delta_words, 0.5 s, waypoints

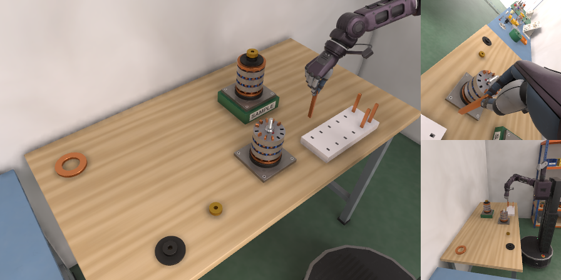R 312 642 820, -2 100 -2, -82 -3 -58, 0, tips 12 34 104, 13 47 105, 6 38 52, -9 35 47, -18 35 43. Base. Camera 891, 0 72 69, 100 0 0

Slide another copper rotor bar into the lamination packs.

R left 94 up 18 near 68 tipnear 1 cw 1 tipleft 1 open 1t501513495i502487495m500499500r500500500l501499501 B500500500
